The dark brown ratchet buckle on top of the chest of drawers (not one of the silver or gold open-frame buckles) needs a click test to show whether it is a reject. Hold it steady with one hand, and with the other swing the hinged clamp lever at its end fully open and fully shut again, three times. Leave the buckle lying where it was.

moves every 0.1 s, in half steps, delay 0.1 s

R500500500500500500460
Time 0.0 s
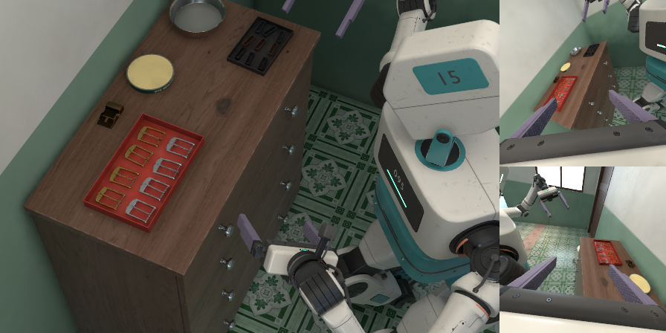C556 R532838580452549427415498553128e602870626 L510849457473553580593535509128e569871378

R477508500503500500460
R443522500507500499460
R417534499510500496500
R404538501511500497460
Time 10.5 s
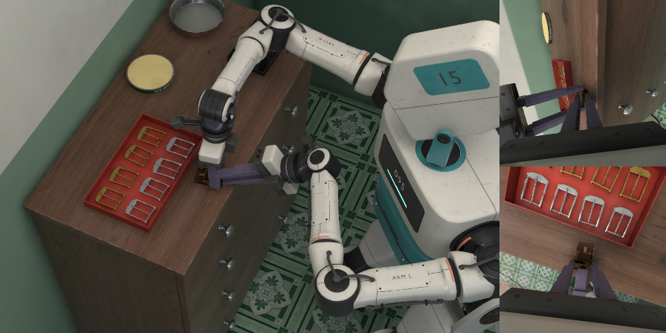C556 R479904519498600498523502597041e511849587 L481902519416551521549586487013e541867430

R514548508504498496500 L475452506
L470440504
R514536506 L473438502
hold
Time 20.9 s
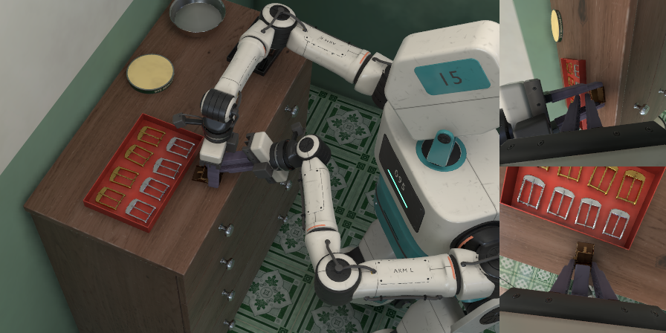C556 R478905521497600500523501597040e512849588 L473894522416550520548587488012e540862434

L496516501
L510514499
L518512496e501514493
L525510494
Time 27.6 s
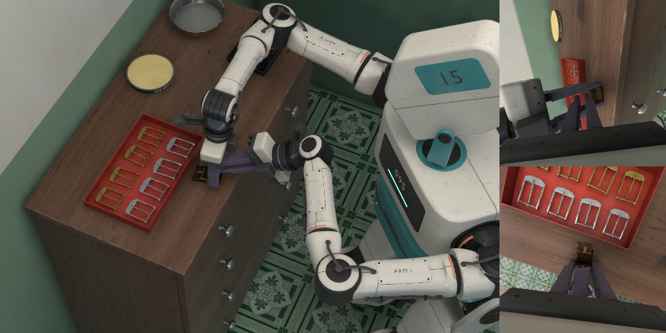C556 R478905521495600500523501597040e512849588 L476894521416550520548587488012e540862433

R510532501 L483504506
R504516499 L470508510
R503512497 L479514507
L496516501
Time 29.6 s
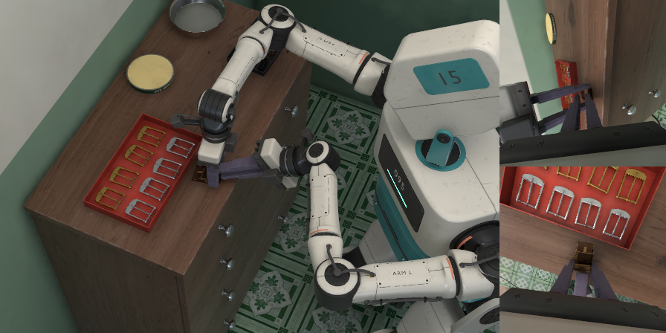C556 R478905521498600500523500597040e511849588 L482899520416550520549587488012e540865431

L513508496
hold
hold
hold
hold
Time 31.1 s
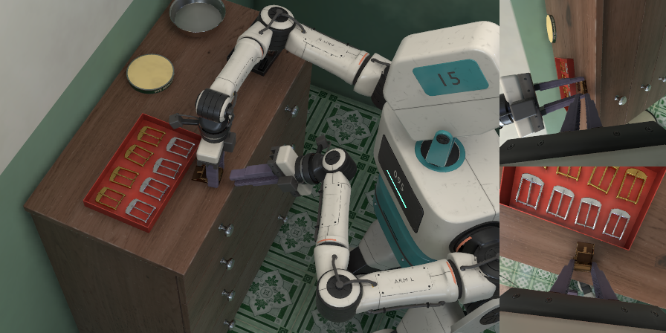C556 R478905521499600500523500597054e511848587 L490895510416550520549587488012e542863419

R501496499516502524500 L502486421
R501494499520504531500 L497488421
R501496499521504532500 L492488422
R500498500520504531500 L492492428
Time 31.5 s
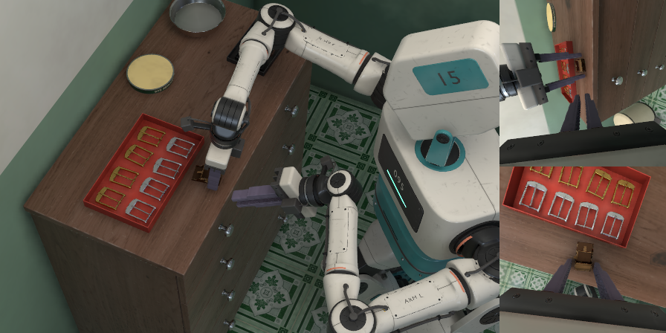C556 R478904520478596515527492596054e510845584 L490891491416550520549587488012e549862402

R500498500520504531500 L491494435
R503498500520504531500e494464460 L490496445
R501498499519502530500e498452456 L490498456
R500498500511502520500 L496498476
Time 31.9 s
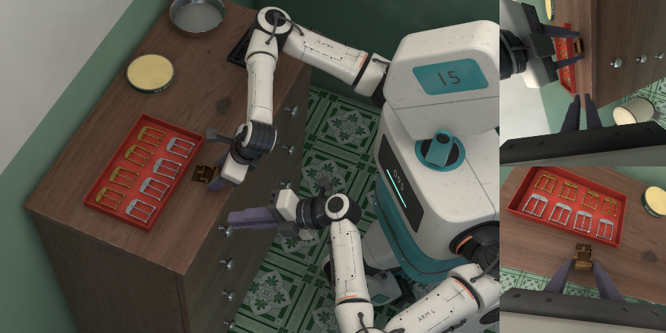C556 R478903520459587528532485594054e509838575 L488890480416550520549587488012e556861391

L499500493
hold
R500500500500500497460
R500500500501500499460
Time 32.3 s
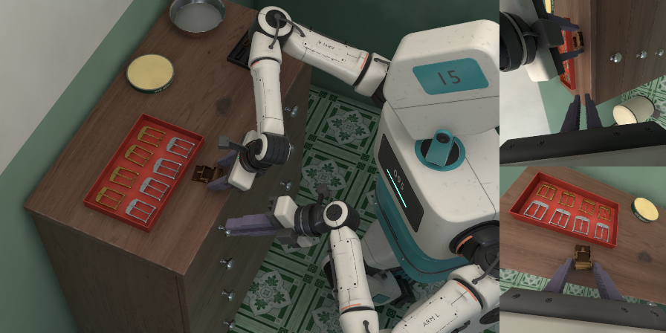C556 R478903520455584531533484593054e509837574 L487890478416550520549587488012e557861390

R500500500500500500460
hold
R500500500500500500460
R501502501500500500490
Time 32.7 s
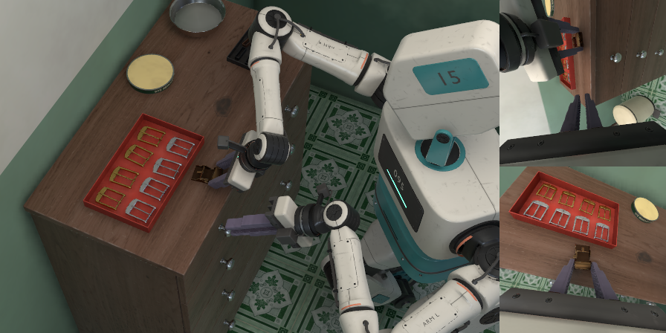C556 R478903520455584531533484593041e509837574 L487890478416550520549587488012e556861390

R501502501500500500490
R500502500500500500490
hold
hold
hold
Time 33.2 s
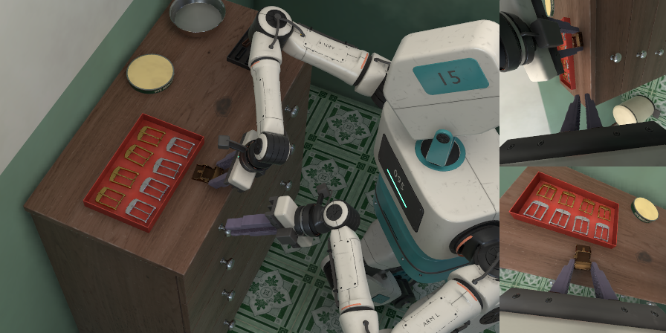C556 R479903520454583531533484593041e509837574 L487890478416550520549587488012e556861390

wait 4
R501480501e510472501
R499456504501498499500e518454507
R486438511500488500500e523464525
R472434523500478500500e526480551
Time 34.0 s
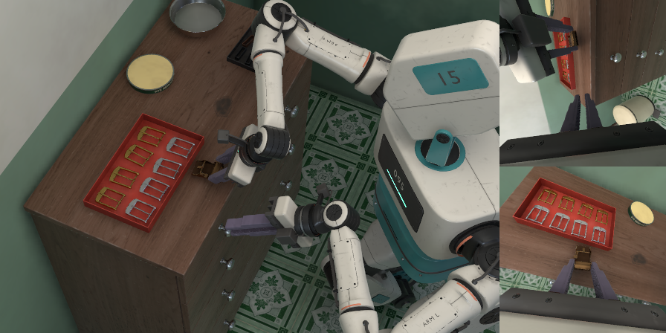C556 R477895522454584529530483594042e512830577 L487890478416550520549587488012e556861390

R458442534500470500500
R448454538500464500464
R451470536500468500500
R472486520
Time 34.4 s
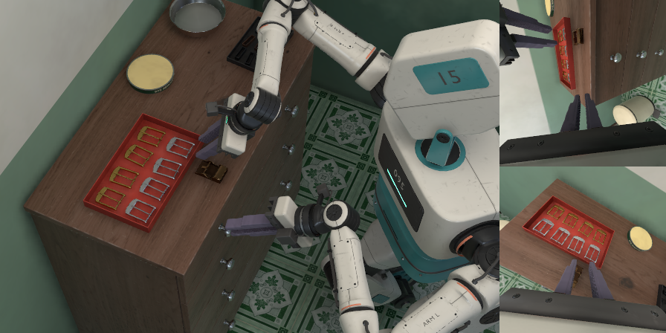C556 R467884530448584516505484599027e519832591 L487890478416550520549587488012e556861390

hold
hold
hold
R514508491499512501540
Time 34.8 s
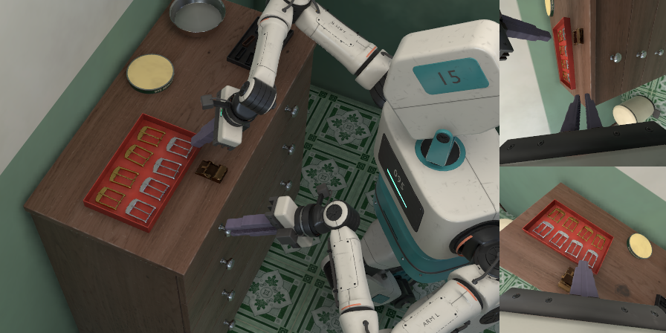C556 R467884530448584517505484599000e519832592 L487890478416550520549587488012e556861390

R530516481497526500540
R535522479497532500540
R534524480496530501540
R532526481496530501540
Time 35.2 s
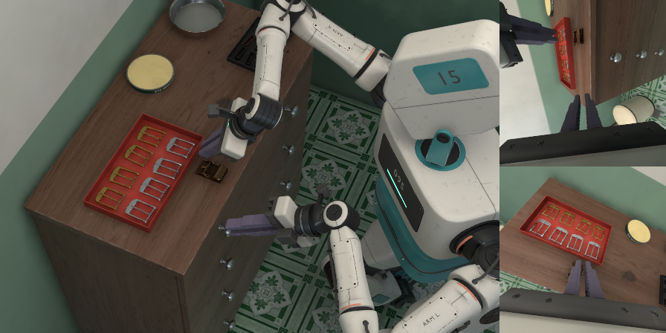C556 R473888526452584525526486596032e515830583 L487890478416550520549587488012e556861390

R531528483497530500522
R528532483497530500500e488488455
R525536486497528500500e494480458
R518540490499516501500e494494472
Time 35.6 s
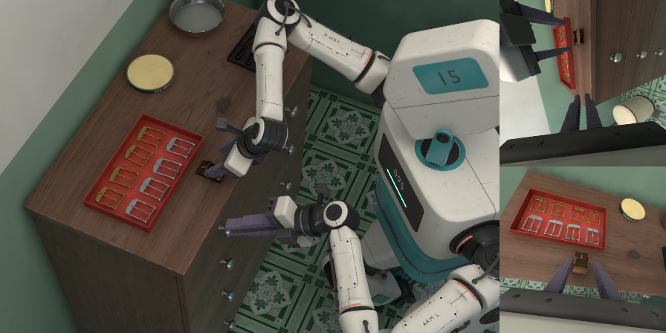C556 R480896522458584534548489587054e512828574 L487890478416550520549587488012e556861390

R510544496e491512489
R501538501e493516499
R496526504499500499500e496512504
R496512504
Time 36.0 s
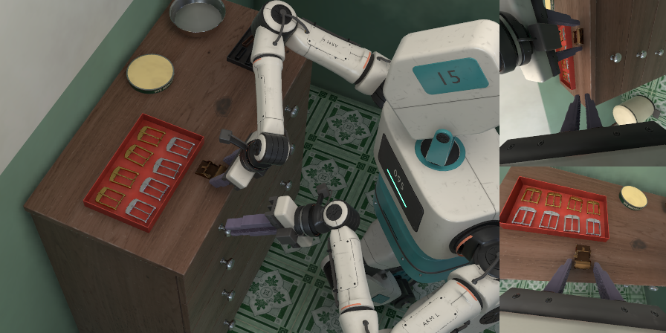C556 R480903522458584534549489587054e511831572 L487890478416550520549587488012e556861390

R499504501
hold
R500502500500500500460
R500502500500500500460
R500502500500500500460
hold
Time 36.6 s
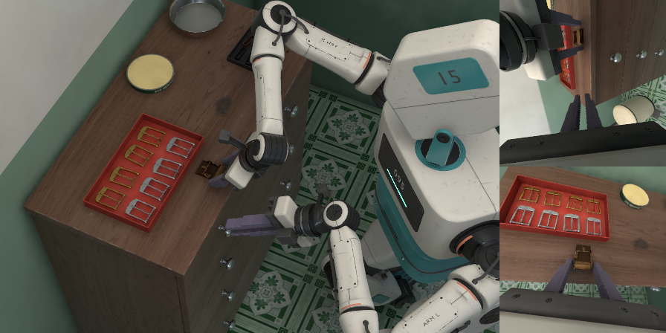C556 R480904522458584534549489587044e511831573 L487890478416550520549587488012e556861390

hold
R500500500501500499490
R500500500501500499490
R500502500500500500490
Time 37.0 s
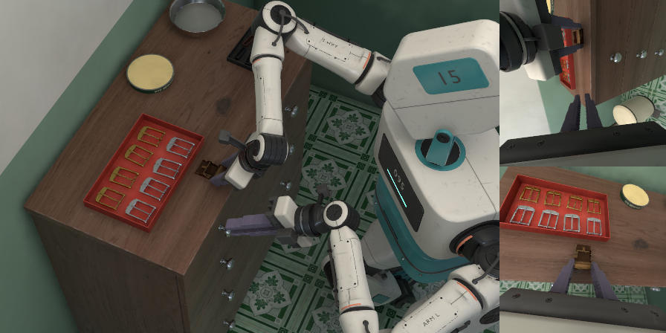C556 R480903522459584534549489587041e511831572 L487890478416550520549587488012e556861390

hold
hold
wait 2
R499478501
R496454504501498499500
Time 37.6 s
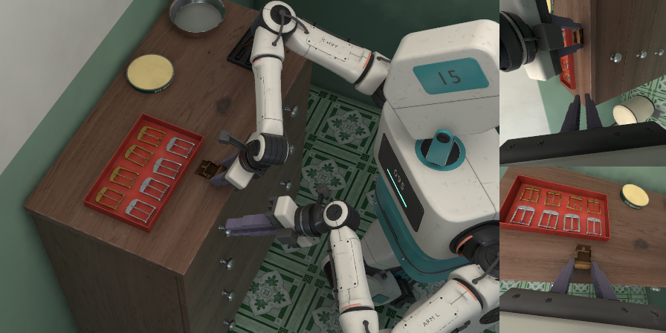C556 R480903522458584534549489587041e511830573 L487890478416550520549587488012e556861390

R485440513500490500500
R472438520500478500500
R459444530501470501500
R451454533501464501500
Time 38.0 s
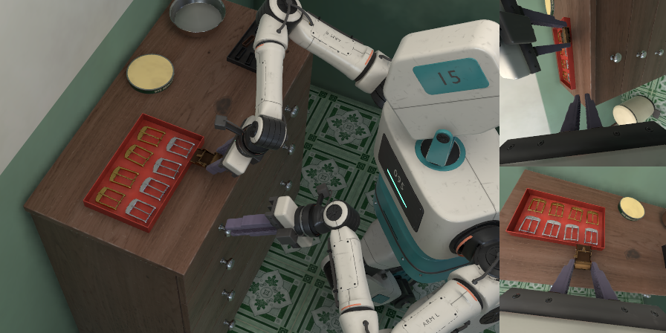C556 R476890525455585529538489592041e516828582 L487890478416550520549587488012e556861390

R445464536501462501500
R444470540501462501500
R444476540501462501500e531520562
R441480540501462501500e531522556
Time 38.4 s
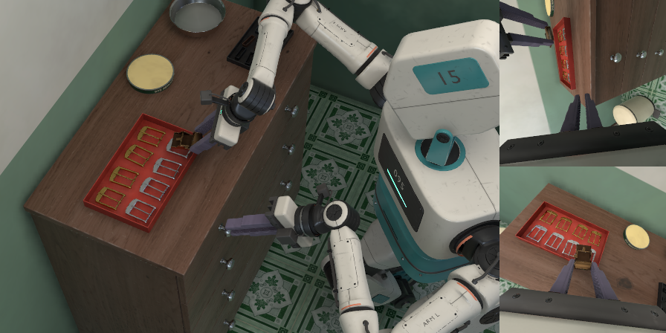C556 R464883534448584516511488599041e522832596 L487890478416550520549587488012e556861390

R441486540501462501500e527528549
R441492540501462501500e524532544
R441496540501462501500e523528537
R442498541501462501500
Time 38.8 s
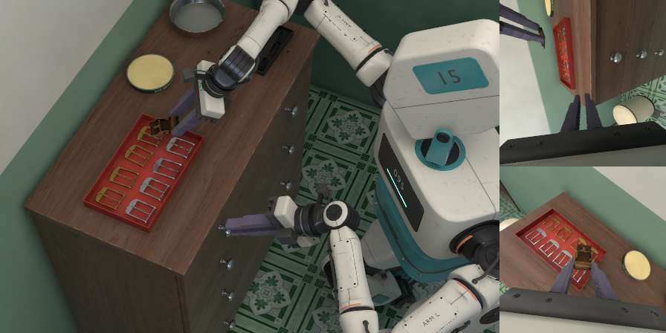C556 R449880544446584499478487597041e528838606 L487890478416550520549587488012e556861390

R442500541501462501500
R442504541501462501500
R442508541501462501500
R444510540501462501500
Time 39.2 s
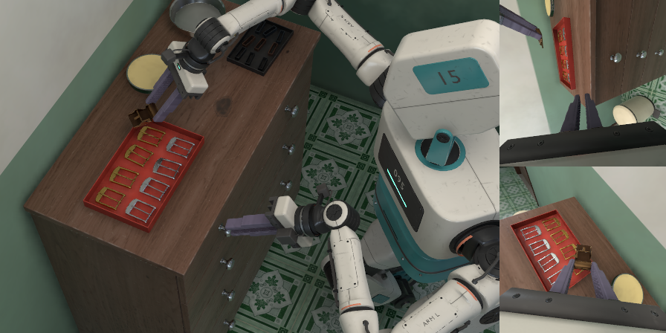C556 R438881552448584486455487588041e529843609 L487890478416550520549587488012e556861390

R444516540503462503500
R445520539501462504500
R448524538500462503500
R451530538501462501500
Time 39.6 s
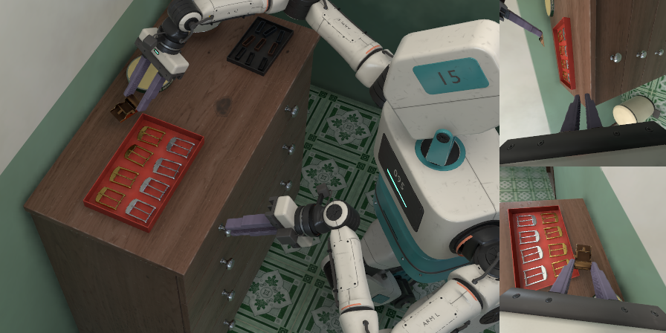C556 R425886562455584469429487569041e525845606 L487890478416550520549587488012e556861390

R454538533503462503500
R458544531503464503500
R466550528501474501500
R475556523501486501500
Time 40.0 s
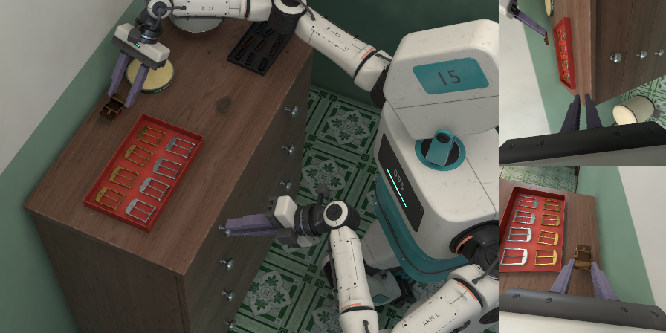C556 R416895569464584459414486548041e515849594 L487890478416550520549587488012e556861390

R483548514
R493534507
R497516503
hold
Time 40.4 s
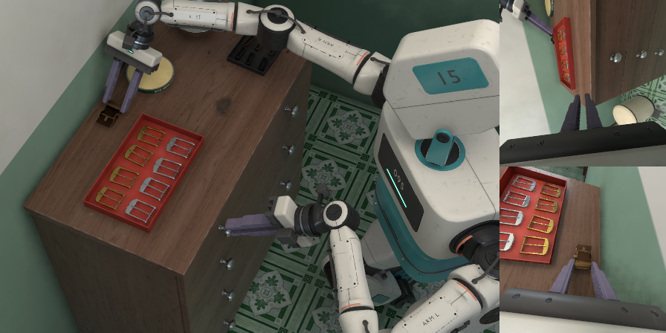C556 R414903571464584459413485546041e513853591 L487890478416550520549587488012e556861390

hold
R500502500500500500513
hold
hold
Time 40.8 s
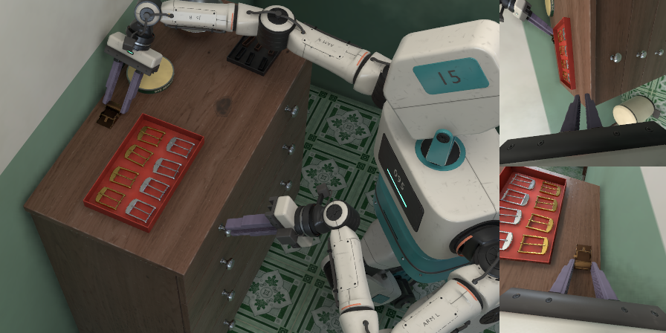C556 R414903571464584459413485547054e513853591 L487890478416550520549587488012e556861390

hold
R501498501
R509482508
R516462518
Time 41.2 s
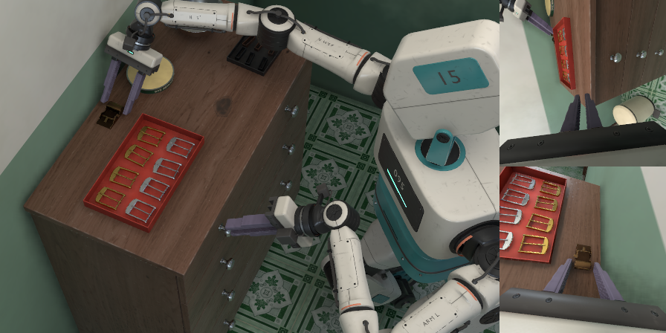C556 R415900572464584459413485546054e513852592 L487890478416550520549587488012e556861390

R521442527
R526430531
R528422534
R531420537
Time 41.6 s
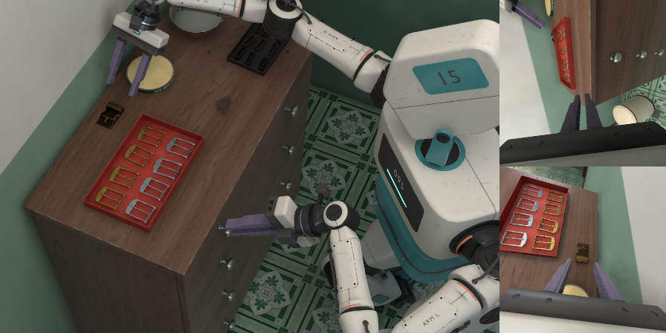C556 R421885579464584459413485546054e517846597 L487890478416550520549587488012e556861390

R530426535
R526436531
R516460515
hold
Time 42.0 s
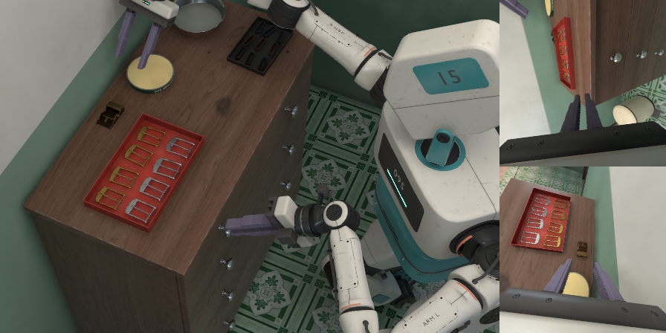C556 R426873584464583459413485547054e520841598 L487890478416550520549587488012e556861390

hold
hold
R500500500
hold
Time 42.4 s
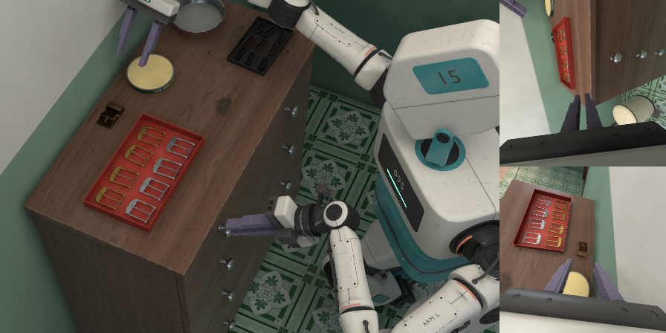C556 R426873584464584459413485546054e520841598 L487890478416550520549587488012e556861390

hold
hold
hold
hold
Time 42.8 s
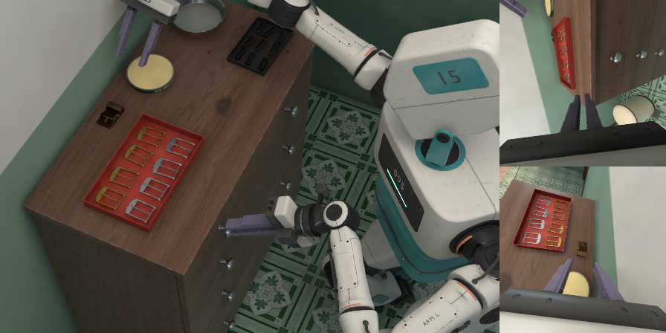C556 R426873584464584459413485546054e520841598 L487890478416550520549587488012e556861390

hold
hold
hold
hold
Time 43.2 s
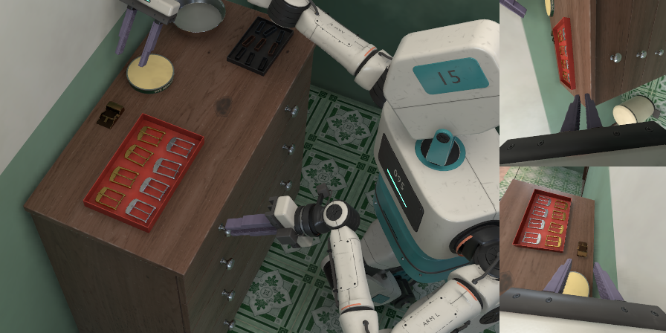C556 R426873584464584459413485546054e520841598 L487890478416550520549587488012e556861390

done
